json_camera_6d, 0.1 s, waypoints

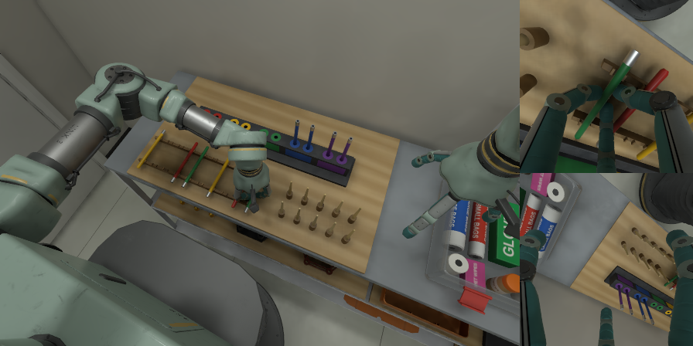R 314 51 495, 3 46 89, -94 -28 18, 142, tips 0 -82 147, 71 41 147, -71 41 147. L -18 55 794, 4 46 89, -81 53 -24, 16, tips 0 17 146, 12 -7 147, -14 -8 147. Base. Camera 1565, -4 -46 -89
{"right": {"position": [0.314, 0.051, 0.495], "rotation": [-0.335, 0.840, -0.426, -0.942, -0.282, 0.184], "gripper": 0.142, "thumb": [0.000, -0.082, 0.147], "index": [0.071, 0.041, 0.147], "middle": [-0.071, 0.041, 0.147]}, "left": {"position": [-0.018, 0.055, 0.794], "rotation": [0.584, 0.710, -0.394, -0.811, 0.532, -0.244], "gripper": 0.016, "thumb": [0.000, 0.017, 0.146], "index": [0.012, -0.007, 0.147], "middle": [-0.014, -0.008, 0.147]}, "base": [0.000, 0.000, 0.000]}

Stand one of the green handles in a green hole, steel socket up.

{"right": {"position": [0.313, 0.051, 0.495], "rotation": [-0.335, 0.838, -0.432, -0.942, -0.283, 0.181], "gripper": 0.142, "thumb": [0.000, -0.082, 0.147], "index": [0.071, 0.041, 0.147], "middle": [-0.071, 0.041, 0.147]}, "left": {"position": [-0.018, 0.046, 0.784], "rotation": [0.585, 0.707, -0.399, -0.810, 0.532, -0.245], "gripper": 0.001, "thumb": [0.000, 0.016, 0.145], "index": [0.005, -0.003, 0.144], "middle": [-0.011, -0.009, 0.146]}, "base": [0.000, 0.000, 0.000]}
